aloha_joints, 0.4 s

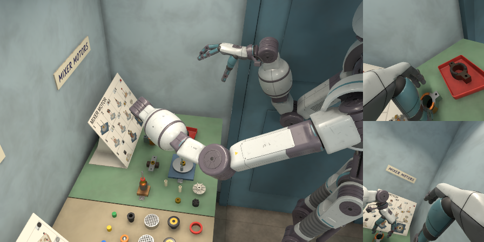R joints 39 5 -23 135 0 -89 24, 628 -8 423, 54 21 -81, 82 9 57, 119, tips 21 -14 152, 30 130 154, 6 130 154. L joints 64 26 -46 58 79 -67 -52, 845 168 80, 0 -1 -100, -42 91 -1, 76, tips 21 -10 153, 34 -106 155, 9 -106 155. Torso joints 556. Base. Camera 86 1158 1156, 40 -66 -63, -85 -52 1
[1.114, 0.452, -0.803, 1.008, 1.371, -1.174, -0.912, 0.63, 0.021, -0.010, 0.153, 0.034, -0.106, 0.155, 0.009, -0.106, 0.155, 0.677, 0.096, -0.400, 2.352, 0.006, -1.547, 0.412, 1.00, 0.021, -0.014, 0.152, 0.030, 0.130, 0.154, 0.006, 0.130, 0.154, 0.556, 0.000, 0.000, 0.000]

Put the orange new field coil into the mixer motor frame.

[1.124, 0.442, -0.802, 0.975, 1.382, -1.188, -0.956, 0.64, 0.021, -0.010, 0.153, 0.034, -0.106, 0.155, 0.009, -0.106, 0.155, 0.677, 0.096, -0.399, 2.352, 0.008, -1.546, 0.412, 1.00, 0.021, -0.014, 0.152, 0.030, 0.130, 0.154, 0.006, 0.130, 0.155, 0.556, 0.000, 0.000, 0.000]
